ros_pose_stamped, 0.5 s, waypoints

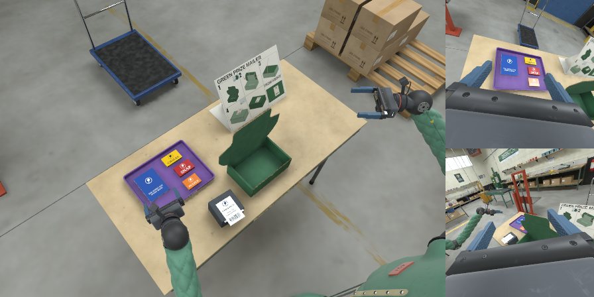R 584 -415 524, 68 73 -7, 73 -68 -5, 110. L 835 296 270, 85 -25 -46, -20 -97 16, 110. Base. Camera 335 470 1393, 39 -37 -84, -65 -76 3
right_pose: {position: {x: 0.5838, y: -0.4154, z: 0.5243}, orientation: {x: -0.677, y: -0.277, z: -0.618, w: 0.287}}
right_gripper: {position: 0.1100}
left_pose: {position: {x: 0.8347, y: 0.2961, z: 0.2705}, orientation: {x: 0.854, y: -0.043, z: 0.503, w: 0.122}}
left_gripper: {position: 0.1100}
base: {forward: 0.0000, left: 0.0000, turn_left: 0.000}

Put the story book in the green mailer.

right_pose: {position: {x: 0.5837, y: -0.4155, z: 0.5243}, orientation: {x: -0.677, y: -0.278, z: -0.618, w: 0.287}}
left_pose: {position: {x: 0.9651, y: 0.2543, z: 0.1443}, orientation: {x: 0.901, y: -0.009, z: 0.434, w: 0.018}}
